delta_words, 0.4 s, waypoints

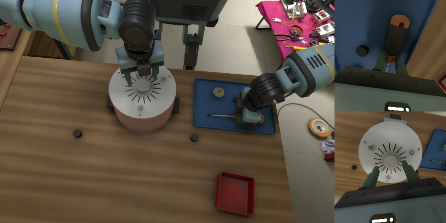R -36 542 338, 0 100 0, 96 0 30, 64. L 310 712 293, 0 100 0, -9 0 -100, 26. Base. Camera 730, 6 92 40, 100 -7 0

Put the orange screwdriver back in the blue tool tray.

R right 0 L right 0 open 17 B500500500
